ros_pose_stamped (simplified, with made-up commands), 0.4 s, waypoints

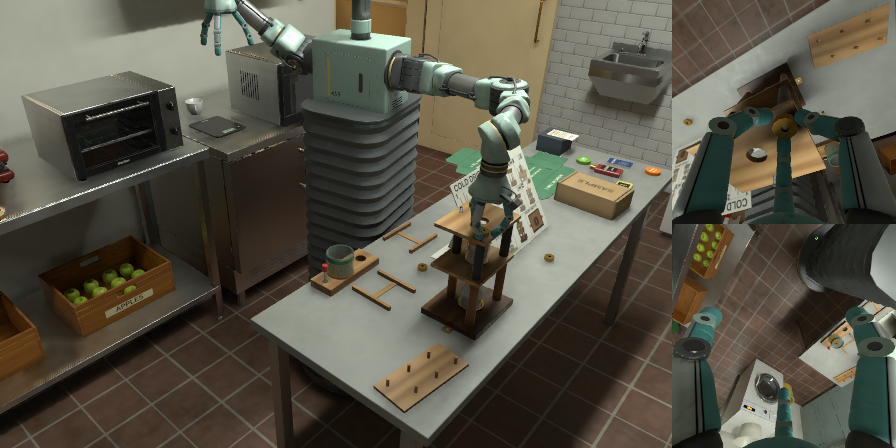R 364 -267 607, 0 0 -100, 0 100 0, 142, tips 0 -82 147, 71 41 147, -71 41 147. L 478 611 305, 1 -1 -100, 99 -12 1, 31, tips 0 23 146, 20 -11 146, -21 -12 146. Base. Camera 1632 941 1001, -72 -47 -51, -54 84 -1
right_pose: {position: {x: 0.3639, y: -0.2666, z: 0.6070}, orientation: {x: 0.000, y: -1.000, z: -0.001, w: 0.000}}
right_gripper: {position: 0.1421}
right_thumb: {thumb_x: 0.0000, thumb_y: -0.0818, thumb_z: 0.1467}
right_index: {index_x: 0.0707, index_y: 0.0408, index_z: 0.1467}
right_middle: {middle_x: -0.0707, middle_y: 0.0408, middle_z: 0.1467}
left_pose: {position: {x: 0.4776, y: 0.6107, z: 0.3049}, orientation: {x: 0.747, y: 0.665, z: 0.000, w: 0.005}}
left_gripper: {position: 0.0306}
left_thumb: {thumb_x: 0.0000, thumb_y: 0.0228, thumb_z: 0.1459}
left_index: {index_x: 0.0203, index_y: -0.0114, index_z: 0.1464}
left_middle: {middle_x: -0.0206, middle_y: -0.0120, middle_z: 0.1458}
base: {forward: 0.0000, left: 0.0000, turn_left: 0.000}

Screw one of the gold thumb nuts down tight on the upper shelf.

right_pose: {position: {x: 0.3643, y: -0.2667, z: 0.6069}, orientation: {x: 0.000, y: -1.000, z: -0.001, w: 0.000}}
left_pose: {position: {x: 0.4774, y: 0.6102, z: 0.3050}, orientation: {x: 0.337, y: 0.942, z: 0.001, w: 0.004}}
left_gripper: {position: 0.0310}
left_thumb: {thumb_x: 0.0000, thumb_y: 0.0230, thumb_z: 0.1458}
left_index: {index_x: 0.0205, index_y: -0.0114, index_z: 0.1463}
left_middle: {middle_x: -0.0203, middle_y: -0.0118, middle_z: 0.1464}
